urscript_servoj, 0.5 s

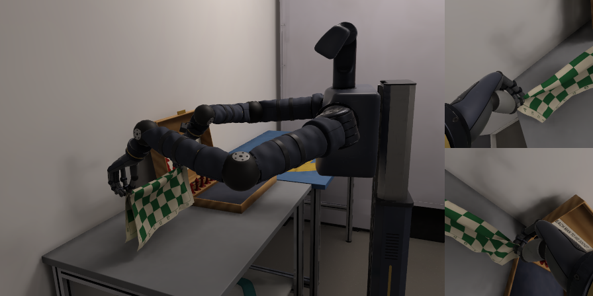R joints 85 2 -81 75 46 -94 83, 615 64 203, 1 -1 -100, 97 -23 1, 0, tips 17 44 122, 22 58 126, 4 56 124, -13 52 122, -27 53 109. L joints 73 50 -60 77 70 -66 8, 678 334 204, 2 -1 -100, -97 24 -2, 0, tips 16 -45 123, 21 -57 126, 4 -54 124, -12 -51 122, -28 -52 109. Torso joints 683. Base. Camera 75 1319 608, 28 -93 -24, -96 -28 -4
servoj([1.4890, 0.0276, -1.4141, 1.3159, 0.7958, -1.6381, 1.4409]) # right
rq_move(255) # right
set_thumb([0.017, 0.044, 0.122]) # right
set_index([0.022, 0.058, 0.126]) # right
set_middle([0.004, 0.056, 0.124]) # right
set_ring([-0.013, 0.052, 0.122]) # right
set_little([-0.027, 0.053, 0.109]) # right
servoj([1.2779, 0.8767, -1.0433, 1.3357, 1.2206, -1.1522, 0.1458]) # left
rq_move(255) # left
set_thumb([0.016, -0.045, 0.123]) # left
set_index([0.021, -0.057, 0.126]) # left
set_middle([0.004, -0.054, 0.124]) # left
set_ring([-0.012, -0.051, 0.122]) # left
set_little([-0.028, -0.052, 0.109]) # left
set_torso([0.683])
set_base([0.000, 0.000, 0.0000])

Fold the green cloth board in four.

servoj([1.4885, 0.0200, -1.4135, 1.3101, 0.7941, -1.6380, 1.4426]) # right
set_thumb([0.018, 0.059, 0.116]) # right
set_index([0.020, 0.044, 0.121]) # right
set_middle([0.004, 0.053, 0.123]) # right
servoj([1.2744, 0.8851, -1.0411, 1.3413, 1.2197, -1.1516, 0.1508]) # left
set_thumb([0.017, -0.060, 0.115]) # left
set_index([0.020, -0.043, 0.121]) # left
set_middle([0.004, -0.051, 0.123]) # left
set_base([0.000, 0.000, 0.0003])
